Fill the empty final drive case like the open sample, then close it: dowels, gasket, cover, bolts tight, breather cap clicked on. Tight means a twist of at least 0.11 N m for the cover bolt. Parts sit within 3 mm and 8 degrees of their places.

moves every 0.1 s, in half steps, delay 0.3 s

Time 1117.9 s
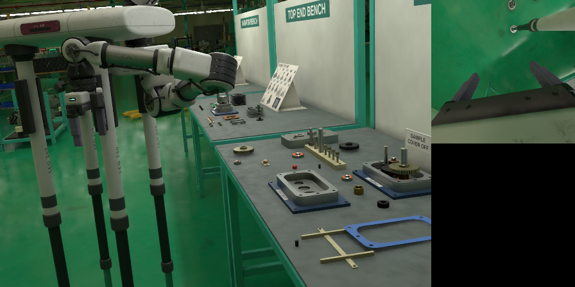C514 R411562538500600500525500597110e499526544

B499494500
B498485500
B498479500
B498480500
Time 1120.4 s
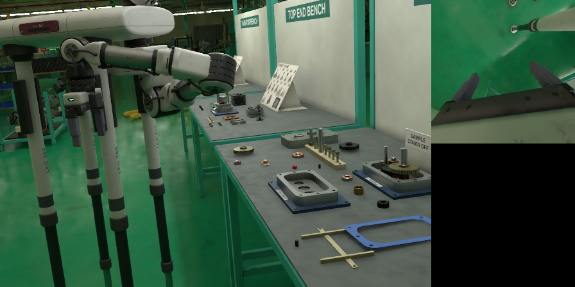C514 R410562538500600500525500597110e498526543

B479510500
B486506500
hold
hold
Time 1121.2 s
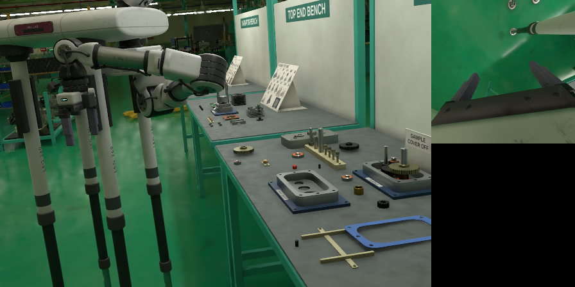C514 R405562543500600500525500597110e492526548

hold
hold
B502499500
B511495500
B520491500
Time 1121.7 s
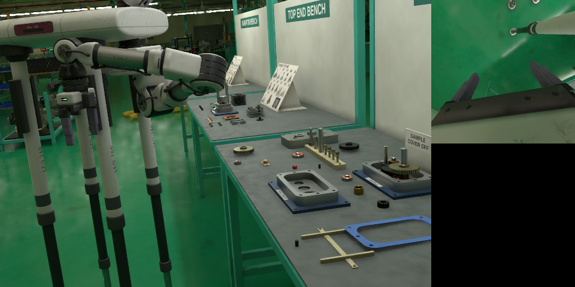C514 R404562543500600500525500597110e492526548

B523490500
B515493500
hold
hold
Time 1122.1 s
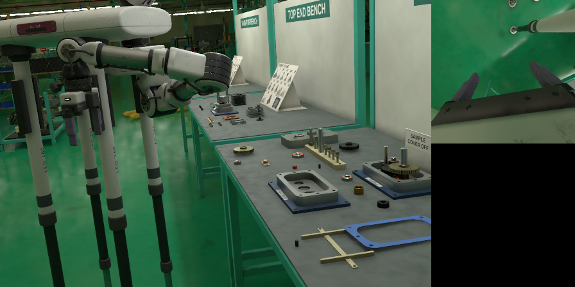C514 R411562538500600500525500597110e497526543

hold
hold
hold
hold
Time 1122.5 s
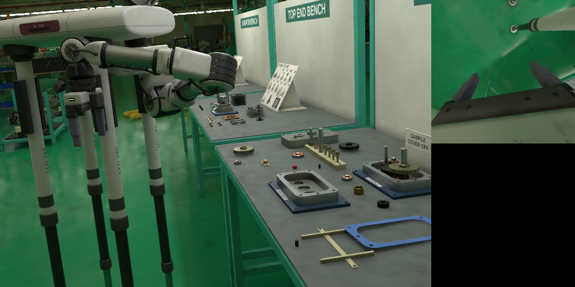C514 R411562537500600500525500597110e499526542

hold
hold
B498501500
B490505500
B480510500
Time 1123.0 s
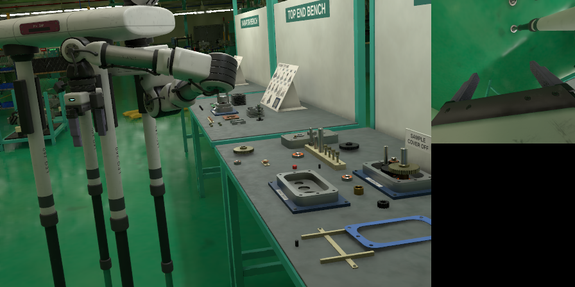C514 R411562537500600500525500597110e498526543

B476511500
B482508500
hold
hold
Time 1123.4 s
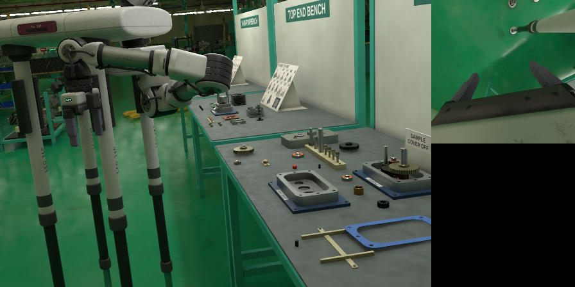C514 R405562542500600500525500597110e493526548

hold
hold
hold
hold
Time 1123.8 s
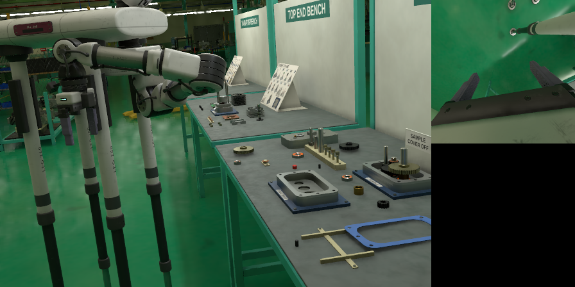C514 R404562543500600500525500597110e491526549

hold
B504498500
B513494500
B522491500
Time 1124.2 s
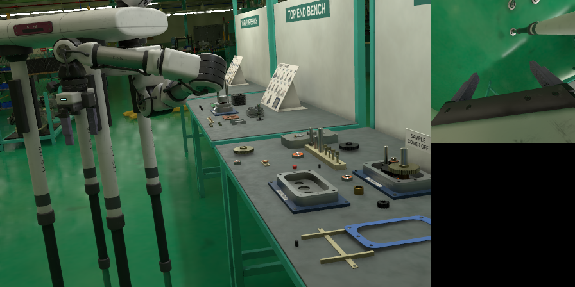C514 R404562543500600500525500597110e491526549

B523491500
B513494500
hold
hold
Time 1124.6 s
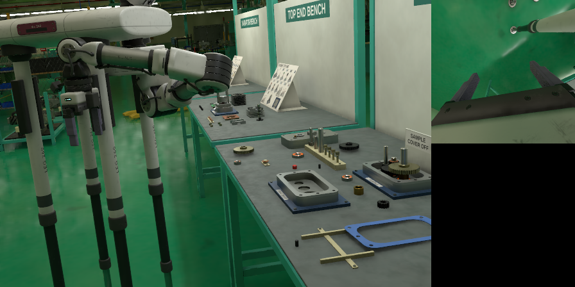C514 R409562539500600500525500597110e495526545

hold
hold
hold
hold
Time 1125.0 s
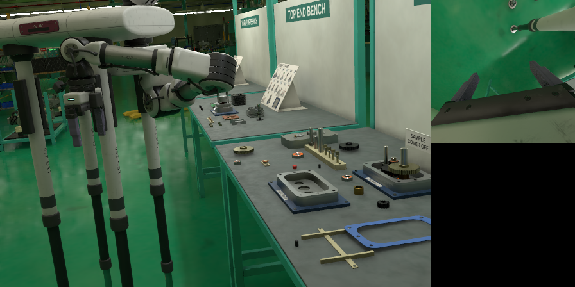C514 R411562538500600500525500597110e498526543

hold
hold
B503499500
B512497500
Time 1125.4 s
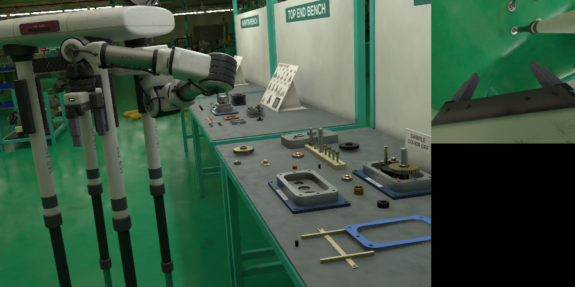C514 R411562538500600500525500597110e498526543

B521495500
B522495500
B512497500
hold
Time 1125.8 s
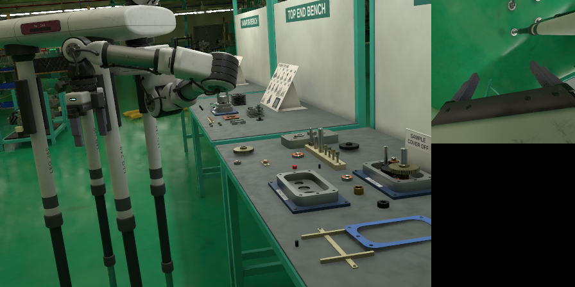C514 R415562536501600500525500597110e502526541

hold
hold
hold
hold
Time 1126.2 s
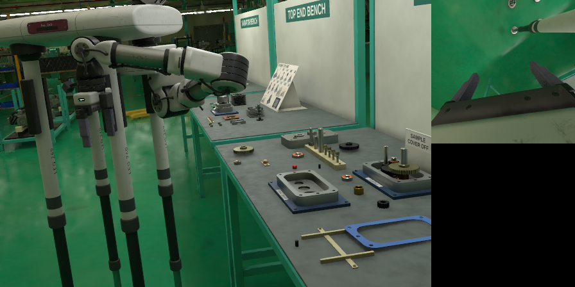C514 R418562534500600500525500597110e505526539

hold
hold
hold
B496501500
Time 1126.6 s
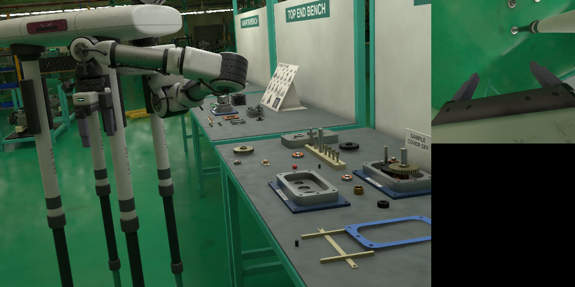C514 R418562534500600500525500597110e505526539

B487502500
B478503500
B478503500
hold
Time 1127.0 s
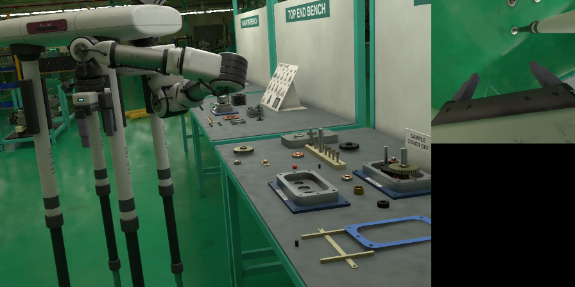C514 R416562535500600500525500597110e503526540

hold
hold
hold
hold
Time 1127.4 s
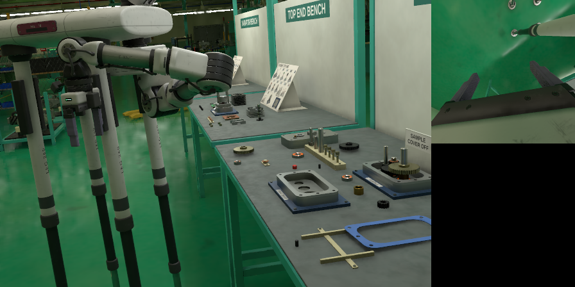C514 R409562537501600500526500597110e497526543

hold
hold
hold
hold
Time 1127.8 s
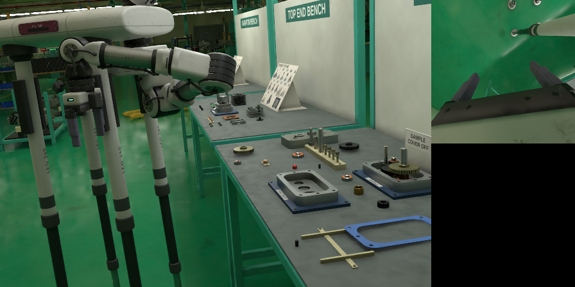C514 R411562537500600500525500597110e498526542

B504499500
B514496500
B523494500
B522494500
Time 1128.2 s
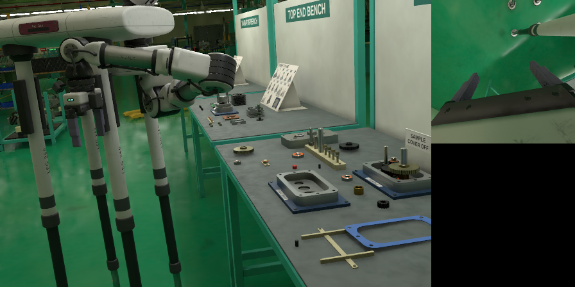C514 R411562537500600500525500597110e498526542

hold
hold
hold
hold
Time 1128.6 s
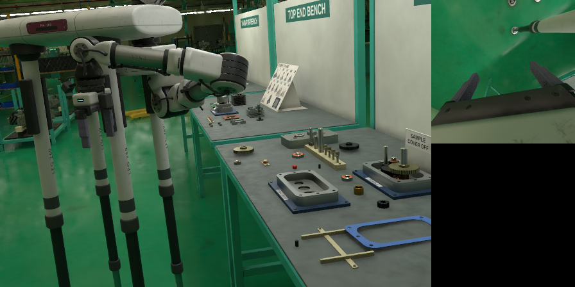C514 R419562532500600500525500597110e505526538

hold
hold
hold
hold
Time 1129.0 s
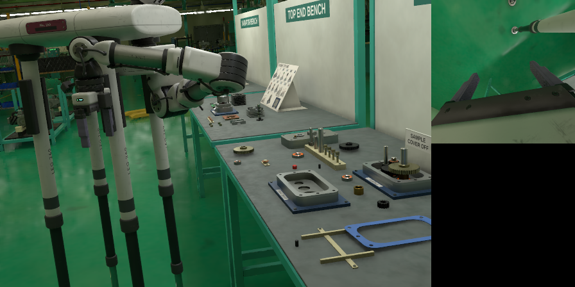C514 R418562533500600500525500597110e505526538

hold
B496502500
B486506500
B478510500
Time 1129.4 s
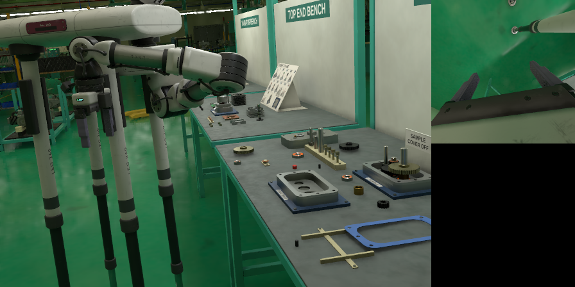C514 R418562533500600500525500597110e505526538

B479510500
B488506500
hold
hold
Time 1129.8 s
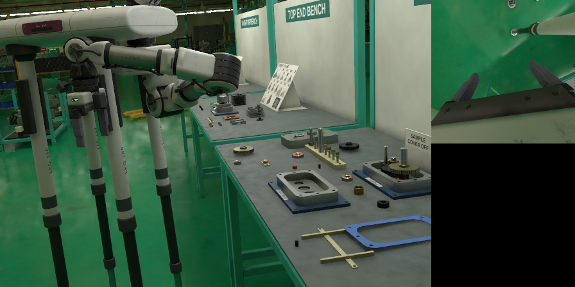C514 R411562538501600500525500597110e499526543

hold
hold
hold
hold
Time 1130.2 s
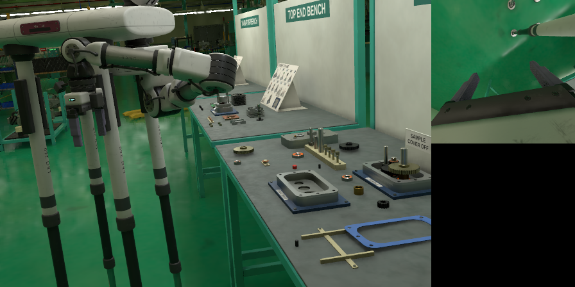C514 R411562539500600500525500597110e498526544

B504498500
B512494500
B521490500
B521490500
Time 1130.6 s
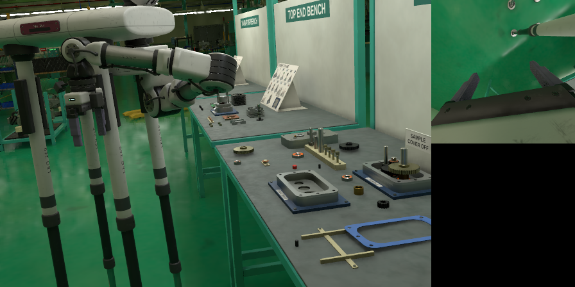C514 R411562538500600500525500597110e498526544

hold
hold
hold
hold
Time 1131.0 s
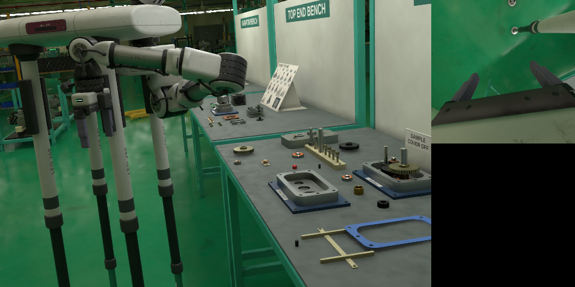C514 R418562533500600500525500597110e504526539

hold
hold
hold
hold
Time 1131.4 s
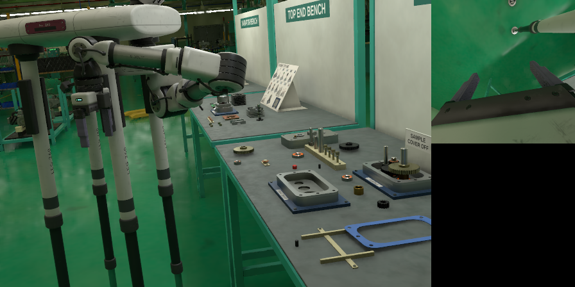C514 R417562533500600500525500597110e504526539

hold
B497502500
B488506500
B479510500
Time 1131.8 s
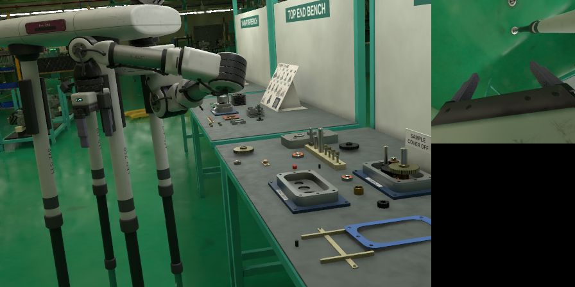C514 R417562533500600500525500597110e504526539

B479509500
B488505500
hold
hold
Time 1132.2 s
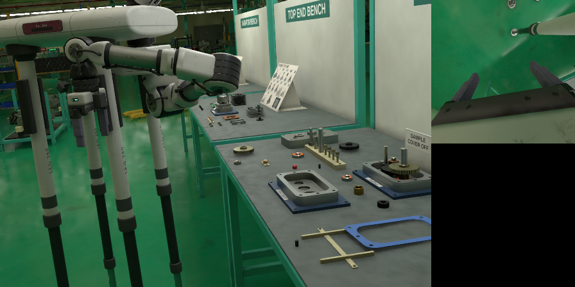C514 R411562539500600500525500597110e498526544

hold
hold
hold
hold
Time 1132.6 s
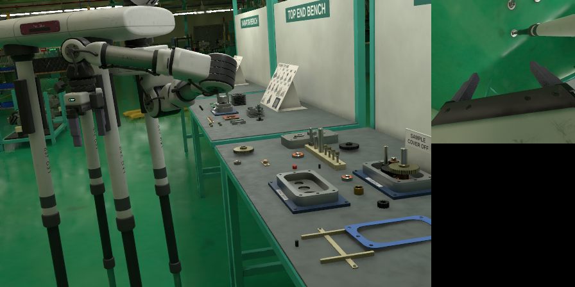C514 R411562539500600500525500597110e498526544

hold
hold
B504499500
B513495500
B522491500
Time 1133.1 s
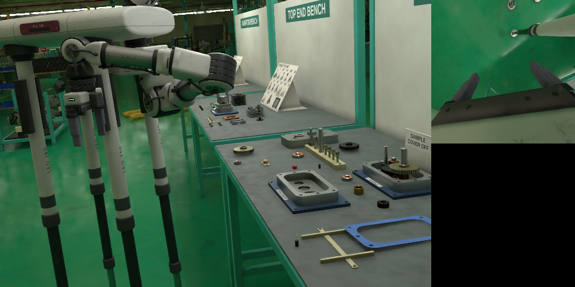C514 R411562539500600500525500597110e498526544

B523491500
B513495500
hold
hold
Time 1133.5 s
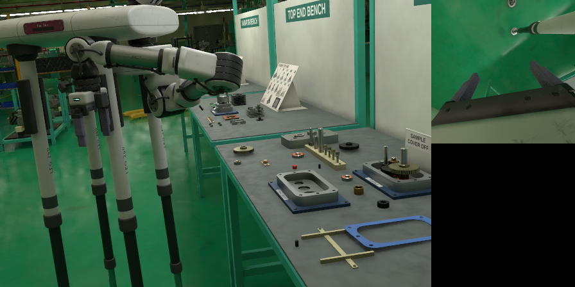C514 R416562535500600500525500597110e502526541

hold
hold
hold
hold
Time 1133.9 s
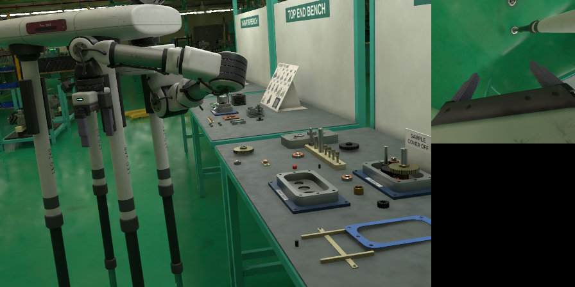C514 R417562534500600500525500597110e505526539

hold
hold
B496500500
B486500500
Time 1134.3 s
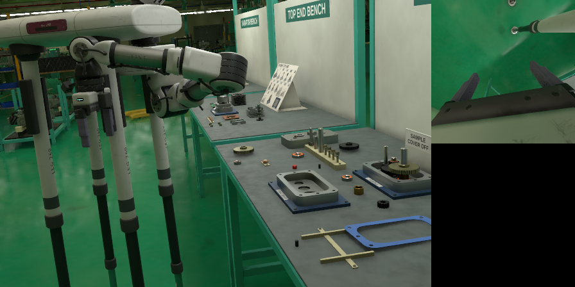C514 R418562534500600500525500597110e505526539

B474500500
B469501500
B477501500
hold
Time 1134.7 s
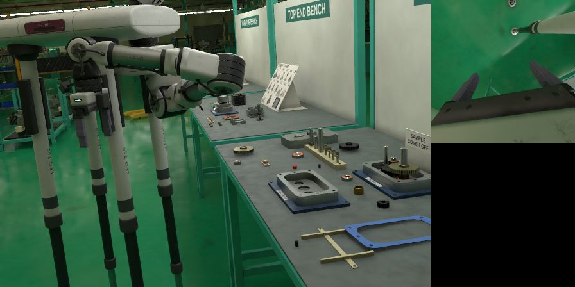C514 R414562534500600500525500597110e503526539

hold
hold
hold
hold
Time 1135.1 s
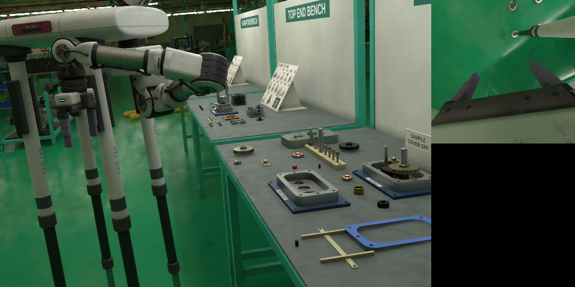C514 R406562537501600500525500597110e493526542

hold
hold
hold
hold
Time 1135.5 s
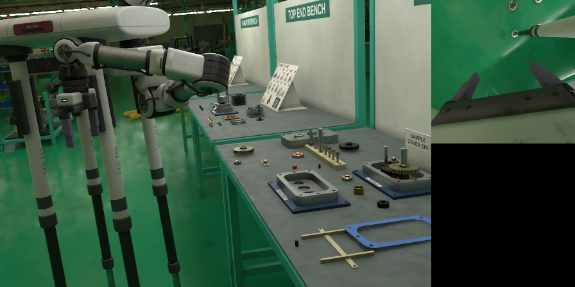C514 R407562537500600500525500597110e494526542

B507498500
B517495500
B522493500
B516495500
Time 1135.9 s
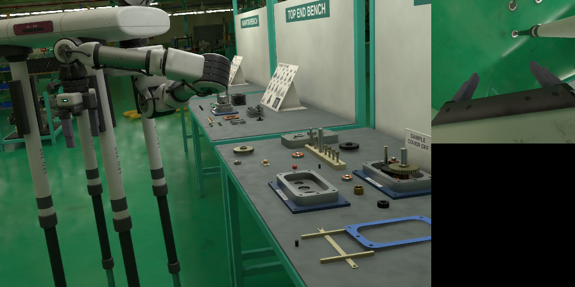C514 R407562536501600500525500597110e495526542

hold
hold
hold
hold
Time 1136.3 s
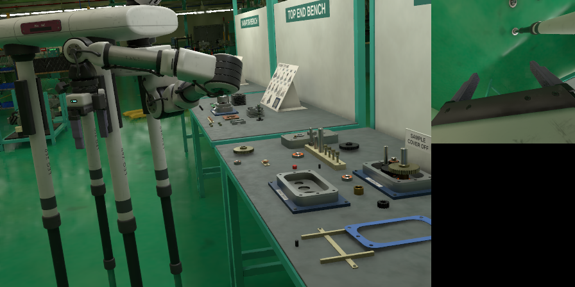C514 R414562532500600500525500597110e501526538

hold
hold
B499500500
B492502500
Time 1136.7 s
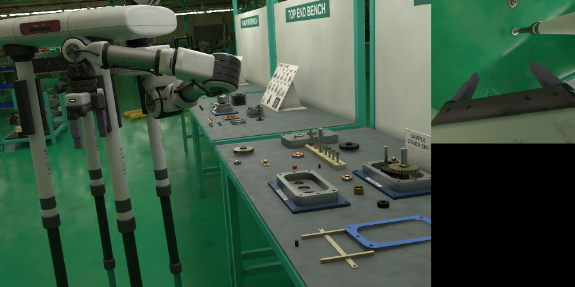C514 R413562533500600500525500597110e500526538

B482504500
B477505500
B483503500
hold
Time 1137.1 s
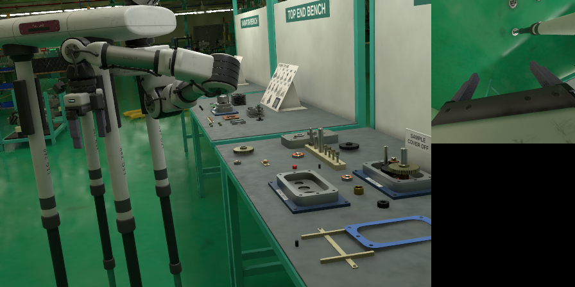C514 R412562533500600500525500597110e499526539

hold
hold
hold
hold
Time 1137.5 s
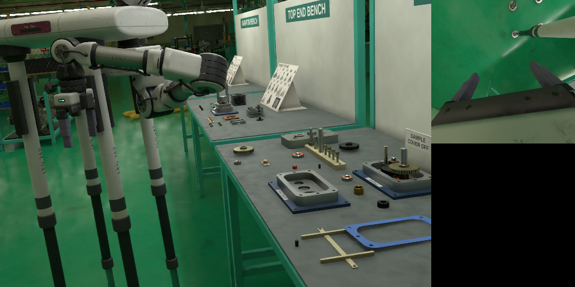C514 R406562536500600500525500597110e493526542

hold
hold
hold
B500501500
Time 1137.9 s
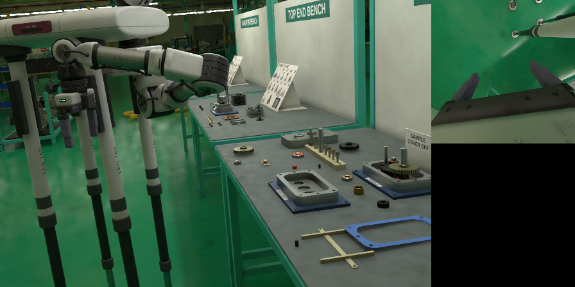C514 R406562536500600500525500597110e493526542

B497506500
B493514500
B490519500
B491517500
hold
